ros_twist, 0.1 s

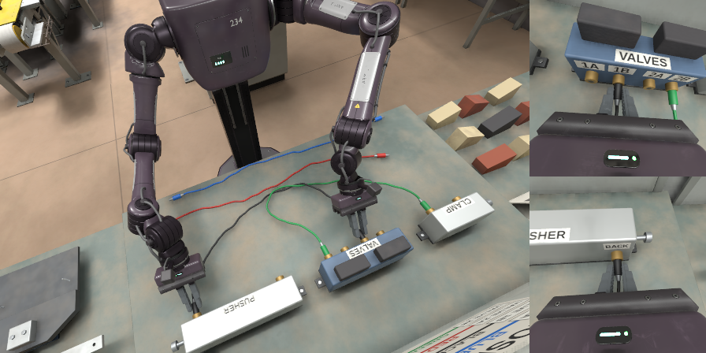R 713 -346 60, 67 -6 -74, 0 -100 8, 14. L 714 139 57, 68 -7 -73, 0 -99 10, 15. Base. Camera 893 -138 783, -53 12 -84, 37 92 -10

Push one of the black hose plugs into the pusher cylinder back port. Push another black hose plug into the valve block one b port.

right_twist: {linear: {x: 0.000, y: 0.000, z: 0.000}, angular: {x: 0.00, y: 0.00, z: 0.00}}
right_gripper: {position: 0.027}
left_twist: {linear: {x: 0.000, y: 0.000, z: 0.000}, angular: {x: 0.00, y: 0.00, z: 0.00}}
left_gripper: {position: 0.027}
cmd_vel: {linear: {x: -0.004, y: 0.000}, angular: {z: 0.00}}
